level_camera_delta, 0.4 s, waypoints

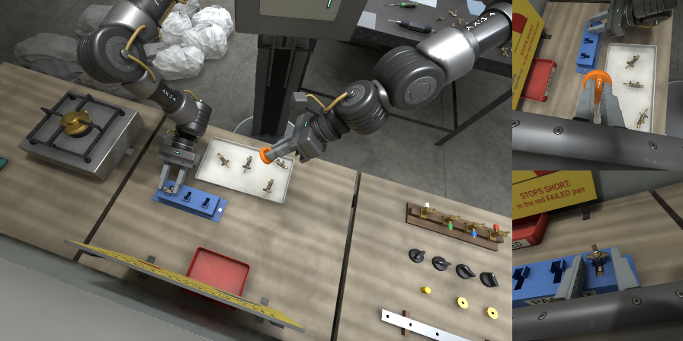R -225 687 265, -27 37 -89, -96 0 29, 36. L 66 481 278, -67 74 -3, 28 29 91, 10. Base. Camera 1562, 5 90 43, 100 -5 0

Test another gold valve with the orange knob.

R502489506502503491502 L509489500501500499490 B500500500
